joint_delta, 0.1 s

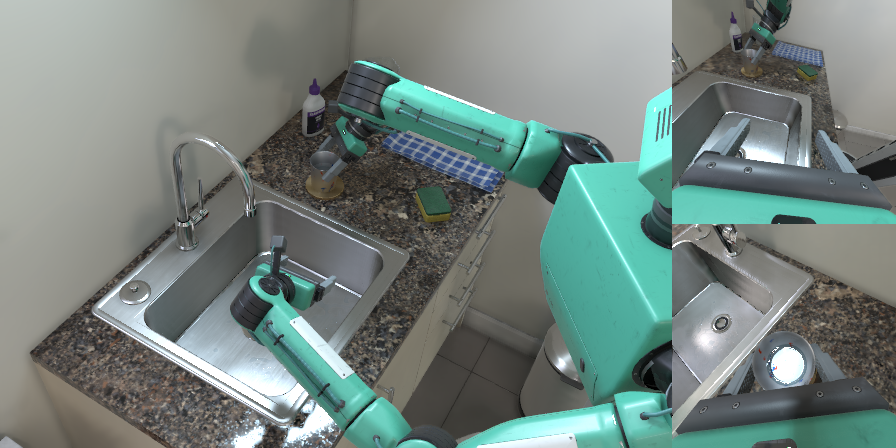R joints 103 23 124 96 -66 -76 43, 474 -675 75, 63 10 -77, 16 -99 0, 75. L joints 61 -7 -56 60 102 -81 110, 561 -243 179, -49 -72 -49, -83 56 0, 96. Torso joints 753. Camera 672 631 1207, -13 -69 -71, -99 13 5

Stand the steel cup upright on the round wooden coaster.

R497503505496500503498490 L500500500499500500500500
